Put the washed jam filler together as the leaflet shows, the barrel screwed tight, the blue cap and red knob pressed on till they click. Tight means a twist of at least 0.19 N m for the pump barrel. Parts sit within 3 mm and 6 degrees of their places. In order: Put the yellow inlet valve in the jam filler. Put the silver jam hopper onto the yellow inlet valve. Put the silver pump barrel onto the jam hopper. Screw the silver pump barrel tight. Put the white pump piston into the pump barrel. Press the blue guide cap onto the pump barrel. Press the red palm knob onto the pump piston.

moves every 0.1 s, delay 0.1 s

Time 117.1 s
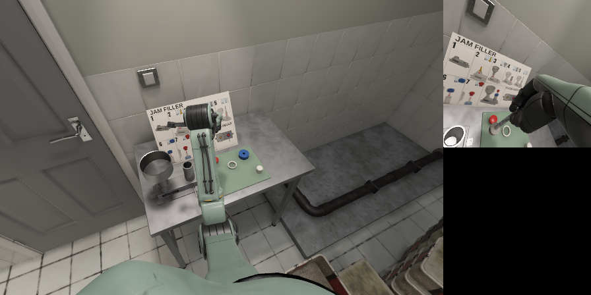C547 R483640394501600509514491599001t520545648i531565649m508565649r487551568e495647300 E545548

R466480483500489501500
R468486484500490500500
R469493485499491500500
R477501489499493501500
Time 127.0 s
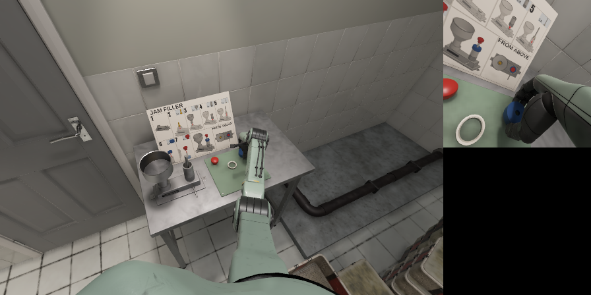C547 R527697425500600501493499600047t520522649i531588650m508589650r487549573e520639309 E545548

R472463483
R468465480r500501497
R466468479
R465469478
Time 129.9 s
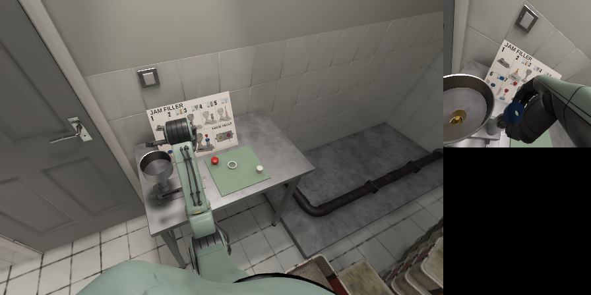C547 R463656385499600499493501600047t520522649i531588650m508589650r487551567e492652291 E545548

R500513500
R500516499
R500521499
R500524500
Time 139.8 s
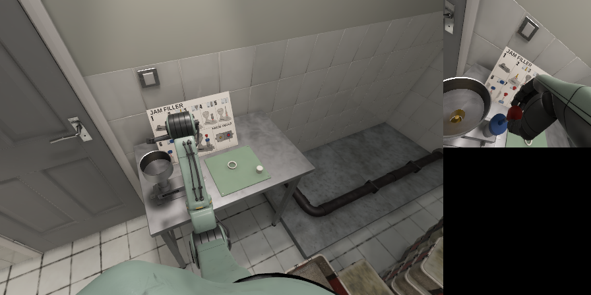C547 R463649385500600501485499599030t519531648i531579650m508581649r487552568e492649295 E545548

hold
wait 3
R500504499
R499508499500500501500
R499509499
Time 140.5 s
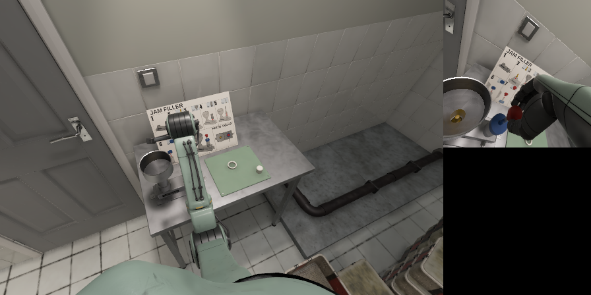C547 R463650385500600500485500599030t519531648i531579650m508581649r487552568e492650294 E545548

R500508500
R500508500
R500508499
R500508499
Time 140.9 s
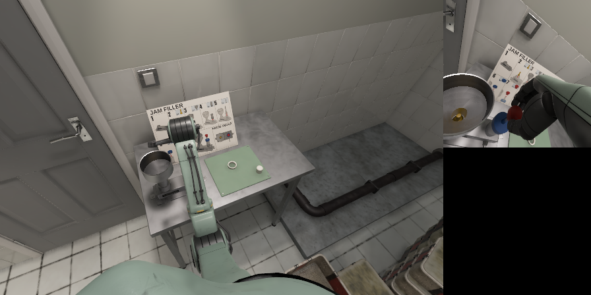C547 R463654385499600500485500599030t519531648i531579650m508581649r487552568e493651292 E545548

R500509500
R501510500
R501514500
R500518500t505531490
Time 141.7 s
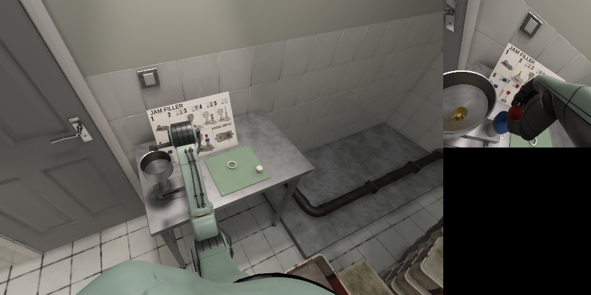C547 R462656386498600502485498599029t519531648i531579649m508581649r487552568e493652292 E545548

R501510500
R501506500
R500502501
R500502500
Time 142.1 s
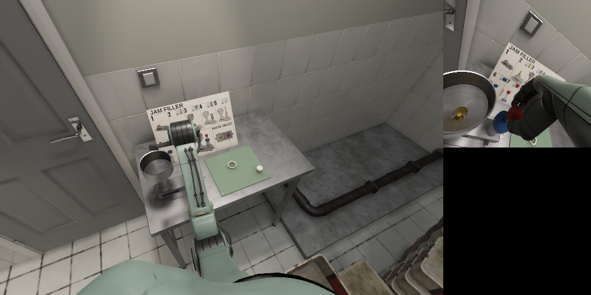C547 R463655385499600501485499599029t519531648i531579649m508581649r487552568e493652292 E545548

hold
hold
hold
hold
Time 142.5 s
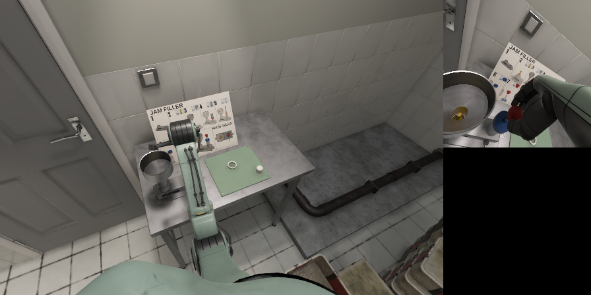C547 R463655385499600501485499599030t519531648i531579650m508581649r487552568e493652292 E545548

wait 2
Rt502516496i499492498m500493498
Rt500499500i500499500m500499500
Ri500501500m500501500
hold
Rt500501500i500501500m500501500
Rt500499500i500501500m500501500
Rt500496500i500505500m500505500r500500501
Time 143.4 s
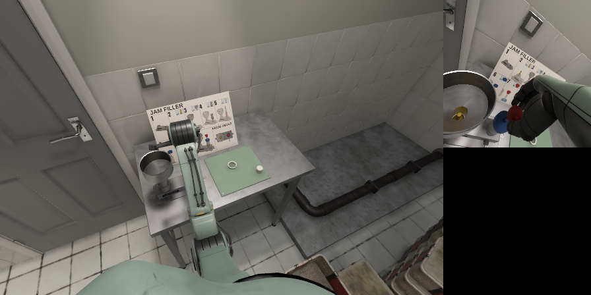C547 R463655385499600500485499599035t519528649i531581650m508583649r487552568e493652291 E545548

Rt500493500i499509500m500508500r500498505
Rt500495500m500507500r500497508
Ri500504500m500502500r500497508
Rr500499506
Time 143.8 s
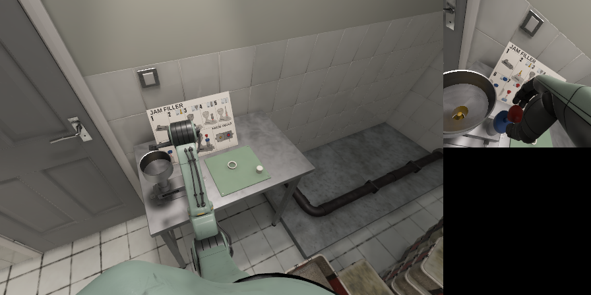C547 R463656385499600500485500599048t519522648i531590650m508590650r487549575e493652291 E545548

Rt501500500i500499500r500500504
hold
Rt500501500
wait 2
R500489500t500496500i500504500m500504500
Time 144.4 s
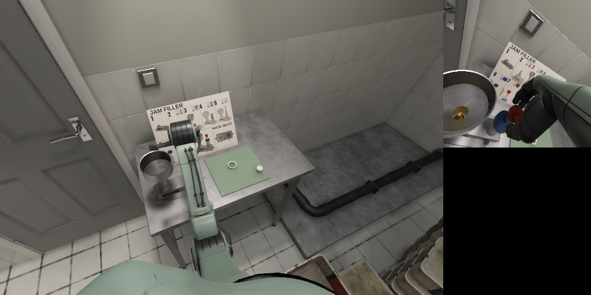C547 R463656385499600500485500599047t519523648i531589650m508589649r487549579e493652291 E545548

R502478501t500493500i500507500m500507500
R511470505t500494500
R522467509
R534476515
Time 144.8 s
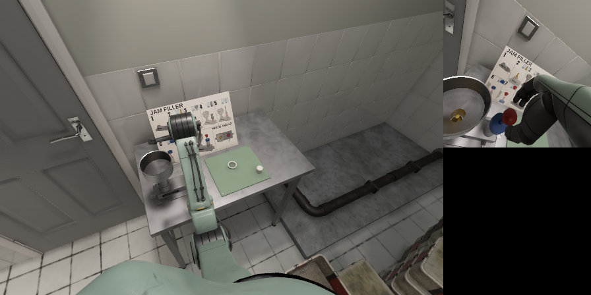C547 R466645386499600501485499599059t519517648i531595650m508596650r487549579e494647299 E545548

R544489519
R546497521
R543500519
R533500514
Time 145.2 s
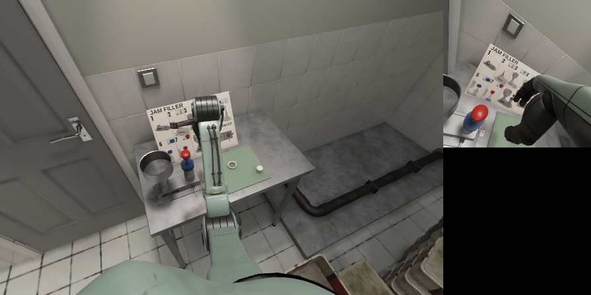C547 R482641394499600500485500599060t519517648i531596650m508596649r487549579e500644304 E545548

R521500508
R509500504
hold
R500500500
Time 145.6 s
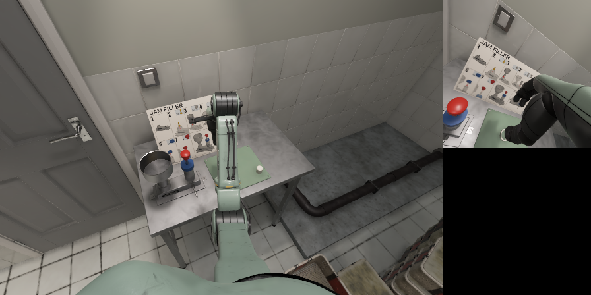C547 R492641398499600500485500599060t519517648i531596650m508596649r487549579e506643307 E545548

hold
hold
hold
hold
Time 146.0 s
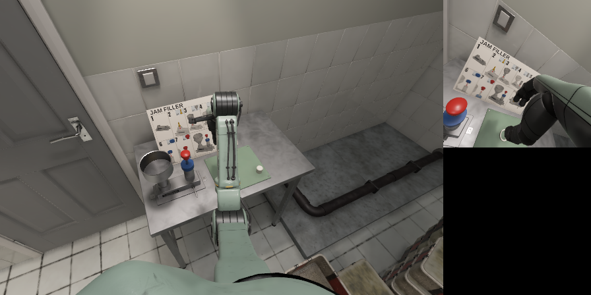C547 R493641398499600500485500599060t519517648i531596650m508596649r487549579e506643306 E545548

hold
hold
hold
hold
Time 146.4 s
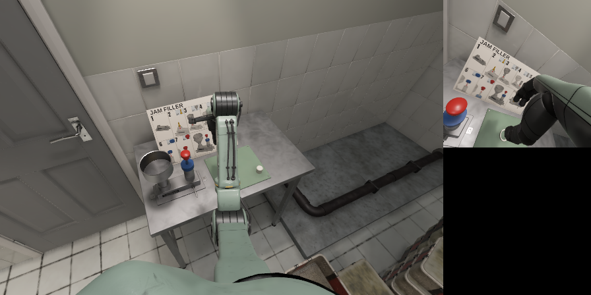C547 R493641398499600500485500599060t519517648i531596650m508596649r487549579e506643306 E545548

done
